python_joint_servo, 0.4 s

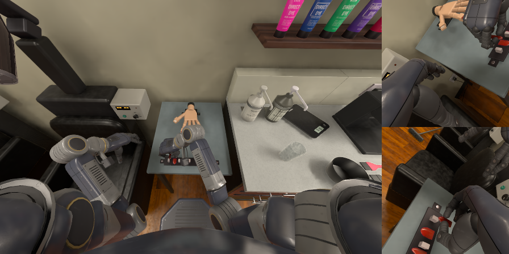R joints -65 21 39 91 19 -89 -59, 358 109 49, 0 1 -100, 5 100 1, 1, tips 18 34 107, 19 55 108, 7 44 66, -10 41 59, -22 41 54. L joints 22 5 16 121 34 -107 -53, 360 286 113, 0 0 -100, -87 50 0, 96, tips 15 12 123, 21 -106 124, 4 -106 125, -12 -107 122, -28 -104 102. Torso joints 672. Base. Head 0 54. Camera 105 2 663, 58 0 -81, 0 -100 0
right.servo_j([-1.143, 0.372, 0.686, 1.588, 0.337, -1.545, -1.024])
right.gripper.move(0.001)
right.move_thumb(0.018, 0.034, 0.107)
right.move_index(0.019, 0.055, 0.108)
right.move_middle(0.007, 0.044, 0.066)
right.move_ring(-0.010, 0.041, 0.059)
right.move_little(-0.022, 0.041, 0.054)
left.servo_j([0.385, 0.084, 0.282, 2.106, 0.599, -1.862, -0.922])
left.gripper.move(0.096)
left.move_thumb(0.015, 0.012, 0.123)
left.move_index(0.021, -0.106, 0.124)
left.move_middle(0.004, -0.106, 0.125)
left.move_ring(-0.012, -0.107, 0.122)
left.move_little(-0.028, -0.104, 0.102)
torso.move(0.672)
base.move(0.000, 0.000, 0.000)
head.move(0.000, 0.948)

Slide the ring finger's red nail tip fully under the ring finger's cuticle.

right.servo_j([-0.937, 0.466, 0.732, 1.557, 0.362, -1.786, -1.275])
right.gripper.move(0.000)
right.move_thumb(0.018, 0.037, 0.104)
right.move_index(0.020, 0.051, 0.106)
right.move_little(-0.021, 0.040, 0.055)
left.servo_j([0.385, 0.085, 0.282, 2.107, 0.598, -1.865, -0.921])
head.move(0.000, 0.947)
